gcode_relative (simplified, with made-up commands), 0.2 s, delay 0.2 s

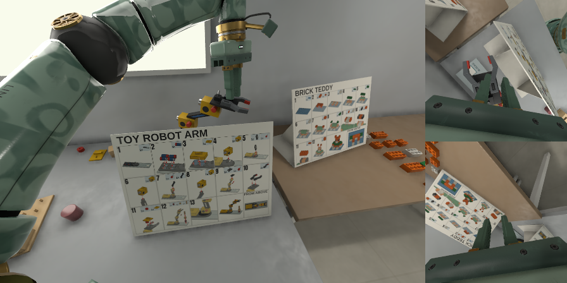R 512 -422 215, 57 40 -72, -82 18 -55, 22. L 609 92 318, -15 -16 -98, -92 39 8, 22. Base. Head 18 42. Camera 227 26 486, 70 23 -67, 32 -95 0

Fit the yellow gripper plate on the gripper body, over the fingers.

T2 G91 G1 X-19.3 Y29.9 Z5.3 A1.0 B-0.8 C6.7 S22.4
